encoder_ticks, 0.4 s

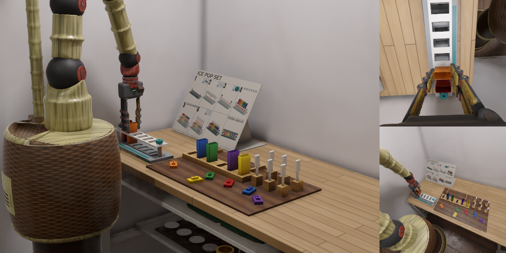R joints -43 8 41 104 -1 26 -58, 362 310 98, 0 -1 -100, -98 -21 0, 42. Torso joints 264. Base. Camera -406 -1923 767, 40 87 -28, 91 -42 0
1556,2143,2517,3234,2039,2343,1387,42,264,0,0,2048

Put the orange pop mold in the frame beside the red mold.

1557,2143,2517,3234,2039,2344,1387,58,264,0,0,2048
